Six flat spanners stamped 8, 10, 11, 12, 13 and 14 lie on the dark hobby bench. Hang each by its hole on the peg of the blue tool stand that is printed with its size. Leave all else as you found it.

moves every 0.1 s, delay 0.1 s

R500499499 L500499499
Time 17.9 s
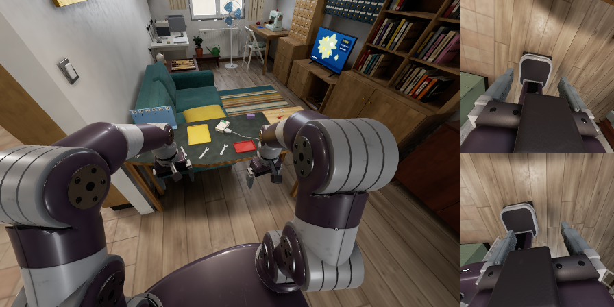C547 R530637342500600501594500533094e532540285 L450634340500600500594500534094e446543278

B503501498
B510503494
L499500500 B520505488
B530507482
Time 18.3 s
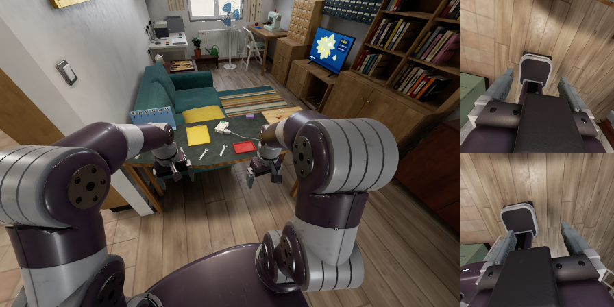C547 R530637342500600501594500533094e531540287 L450634340500600501594500534094e445543279

B539510476
B547512470
B553513466
B559514463
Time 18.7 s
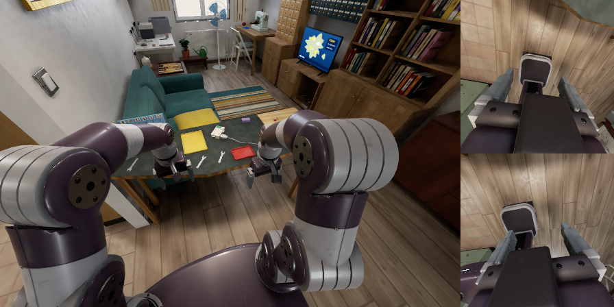C547 R530637342500600501594500533094e532540286 L450634340500600501594500534094e446543279

B564516460
B566516459
B567516459
B567516459
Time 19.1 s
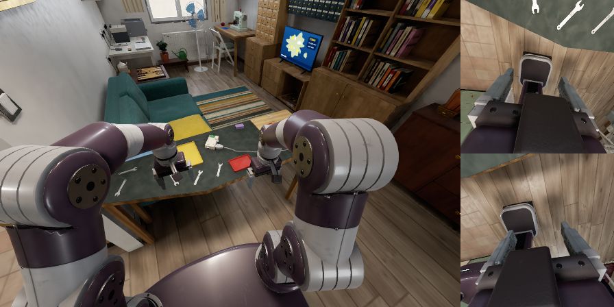C547 R530637342500600501594500533094e532540286 L450634340500600500594500534094e446543278

B564515460
B561514462
B555513465
B548512470
